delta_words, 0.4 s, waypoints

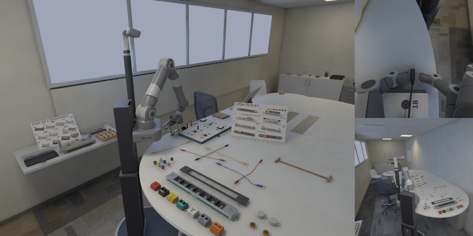R -61 776 1707, -34 90 -28, -70 -5 71, 21, tips 0 -23 158, 30 124 157, 0 21 160, -30 125 157. Base. Camera 798, -1 35 94, 100 2 0

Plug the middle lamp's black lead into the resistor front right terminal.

R down 4 tipaway 0 close 11t500506500i500500500m500493500r500500499 B500500500
